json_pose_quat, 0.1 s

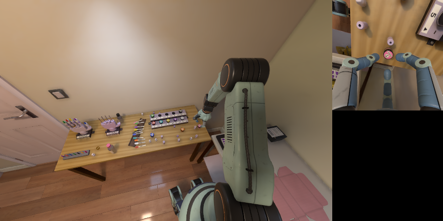R 429 -218 761, 0 0 -100, 94 -35 0, 42, tips 0 -29 146, 25 14 146, -25 14 147. Base. Camera 46 187 1506, 61 -19 -77, -30 -95 0
{"arm": {"position": [0.429, -0.218, 0.761], "rotation": [0.001, 0.822, 0.570, 0.000], "gripper": 0.042, "thumb": [0.000, -0.029, 0.146], "index": [0.025, 0.014, 0.146], "middle": [-0.025, 0.014, 0.147]}, "base": [0.000, 0.000, 0.000]}

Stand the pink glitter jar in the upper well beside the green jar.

{"arm": {"position": [0.429, -0.218, 0.758], "index": [0.025, 0.015, 0.146]}}
